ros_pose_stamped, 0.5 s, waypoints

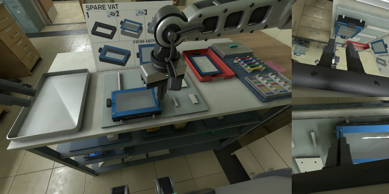R 360 -101 111, 0 0 -100, -20 98 0, 3. L 352 246 183, 1 -77 -63, 100 1 0, 24. Base. Head -10 50. Camera 115 -13 413, 63 -11 -77, -17 -99 0
right_pose: {position: {x: 0.3603, y: -0.1006, z: 0.1105}, orientation: {x: 0.102, y: -0.995, z: -0.001, w: 0.000}}
right_gripper: {position: 0.0034}
left_pose: {position: {x: 0.3522, y: 0.2462, z: 0.1831}, orientation: {x: 0.635, y: 0.643, z: -0.299, w: 0.306}}
left_gripper: {position: 0.0242}
base: {forward: 0.0000, left: 0.0000, turn_left: 0.000}
head: {pan: -0.168, tilt: 0.879}

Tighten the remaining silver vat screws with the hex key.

right_pose: {position: {x: 0.3597, y: -0.1025, z: 0.1094}, orientation: {x: -0.099, y: -0.995, z: 0.000, w: 0.000}}
right_gripper: {position: 0.0005}
left_pose: {position: {x: 0.3524, y: 0.2460, z: 0.1829}, orientation: {x: 0.635, y: 0.643, z: -0.300, w: 0.306}}
base: {forward: 0.0000, left: 0.0001, turn_left: 0.000}
